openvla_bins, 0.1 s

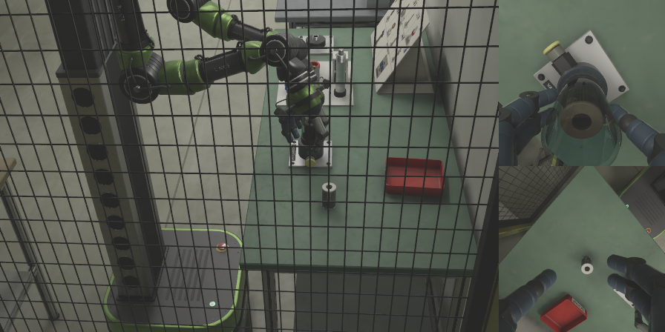R 132 -61 1573, 6 79 62, -71 -40 58, 55, tips 0 -37 145, 12 35 146, -12 35 146. L 180 -114 1923, 6 78 62, 67 43 -60, 52, tips 0 36 145, 12 -35 147, -12 -33 146. Base. Camera 1222, -6 -78 -62

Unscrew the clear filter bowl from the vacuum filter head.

128 128 128 128 128 128 113 128 128 128 128 128 128 128 128 128 128 128 129 130 158 151 115 128 128 128 128 128 128 128 128 128 128 128 128
